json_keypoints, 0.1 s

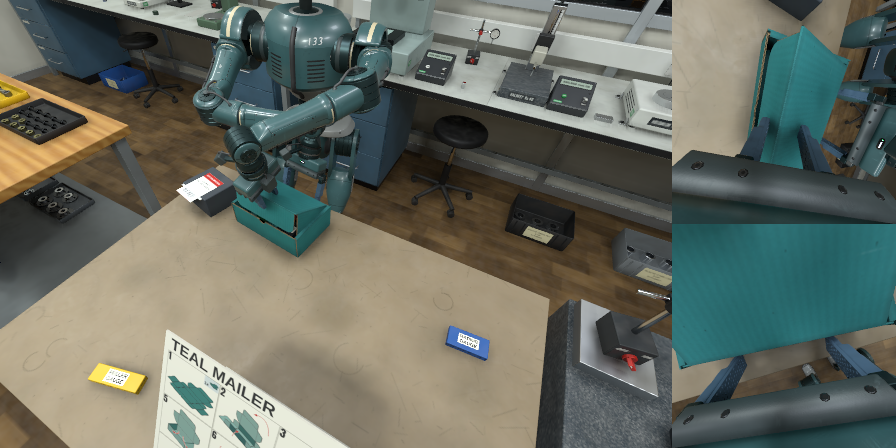R 393 103 59, 32 -10 -94, -30 -95 0, 110. L 524 64 143, -30 0 -95, -91 30 28, 40. Base. Camera 1072 399 719, -65 -17 -74, -29 96 3
{"right": {"points": [354.5, 115.5, 171.5, 413.0, 165.2, 58.7, 373.7, 41.3, 58.7]}, "left": {"points": [560.1, 63.9, 257.5, 496.9, 73.0, 151.5, 551.9, 55.2, 134.3]}, "base": [0.0, 0.0, 0.000]}

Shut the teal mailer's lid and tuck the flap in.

{"right": {"points": [355.3, 115.3, 171.4, 414.2, 164.7, 58.7, 374.6, 40.9, 58.7]}, "left": {"points": [573.3, 58.7, 240.8, 500.4, 71.3, 141.4, 554.8, 53.7, 118.4]}, "base": [0.0, 0.1, 0.000]}
